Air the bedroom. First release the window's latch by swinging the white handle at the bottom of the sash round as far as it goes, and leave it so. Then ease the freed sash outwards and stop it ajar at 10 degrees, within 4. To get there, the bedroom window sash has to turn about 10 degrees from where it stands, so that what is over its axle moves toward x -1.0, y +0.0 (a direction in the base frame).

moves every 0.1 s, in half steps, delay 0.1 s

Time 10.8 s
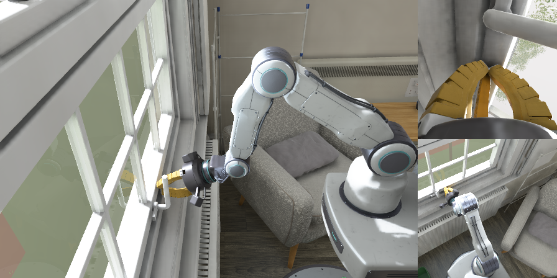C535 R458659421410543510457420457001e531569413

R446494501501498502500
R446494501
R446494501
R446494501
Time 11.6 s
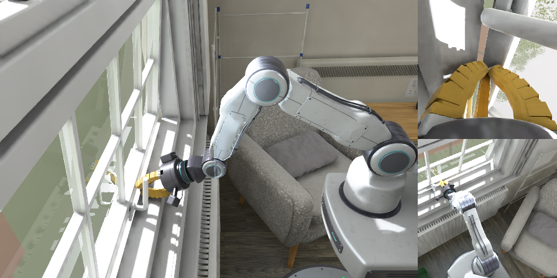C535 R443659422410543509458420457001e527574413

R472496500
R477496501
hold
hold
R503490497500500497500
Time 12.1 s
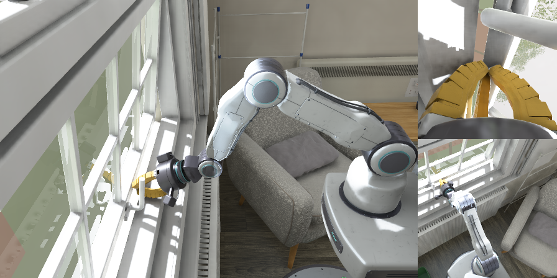C535 R441658422410542509458420457001e527575413

R527482495499500496540
R560472494499500493540
R586470493499500490540
R591462493499500490540
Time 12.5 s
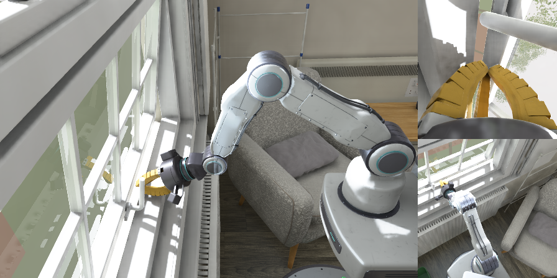C535 R447656421411545509456421457001e530569412

R590460492499500490540
R587458492499500490540
R583456493499500490540
R569462494499500493540
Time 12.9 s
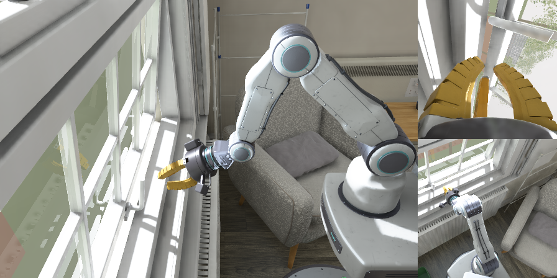C535 R466647419414551509451424457024e542555411

R551470496500500494540
R527484498499500496540
R508494501500500497540
R500500503500500500540
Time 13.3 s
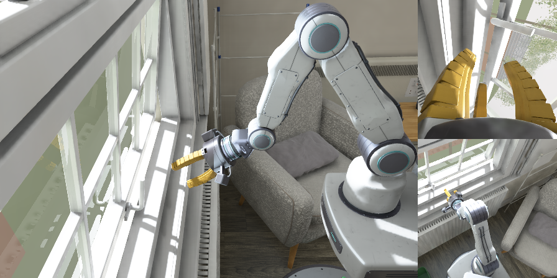C535 R477641418416554508448426458059e553546410

R500500503500500500533
hold
hold
hold
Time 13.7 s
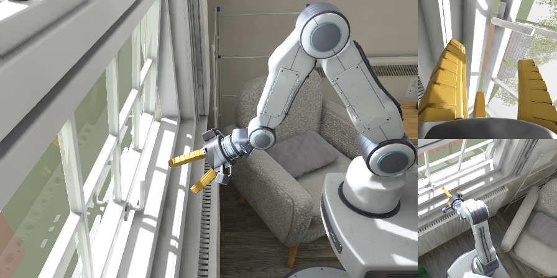C535 R477641418417555508447426457092e553546410

hold
hold
hold
hold
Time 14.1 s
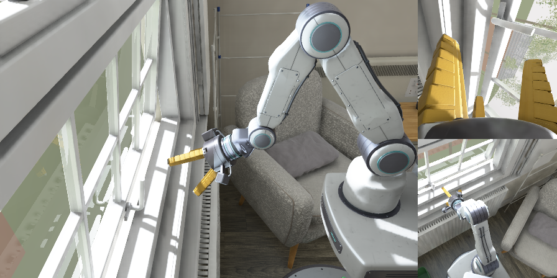C535 R477641418417555508447426457100e553546410

hold
hold
hold
hold
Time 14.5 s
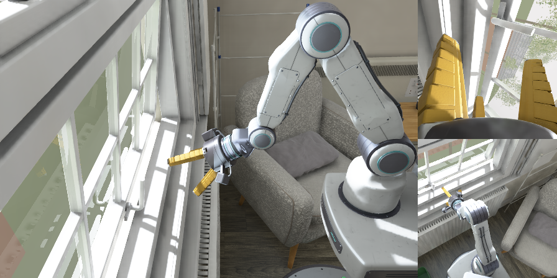C535 R477641418417555508447426457100e553546410

hold
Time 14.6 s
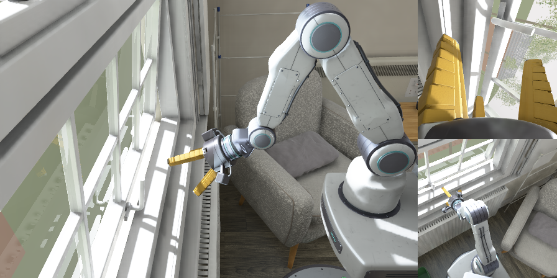C535 R477641418417555508447426457100e553546410

hold
hold
hold
hold
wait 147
done
